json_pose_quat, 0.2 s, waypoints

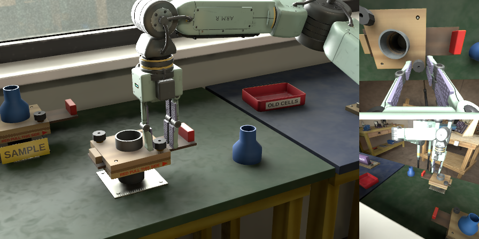R 467 453 104, 0 0 -100, 34 -94 0, 35. Camera -446 494 542, 91 -8 -40, -10 -100 -2
{"arm": {"position": [0.467, 0.453, 0.104], "rotation": [0.001, 0.985, 0.174, -0.001], "gripper": 0.035}}

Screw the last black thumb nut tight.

{"arm": {"position": [0.467, 0.453, 0.105], "rotation": [0.002, 0.915, 0.403, -0.001]}}
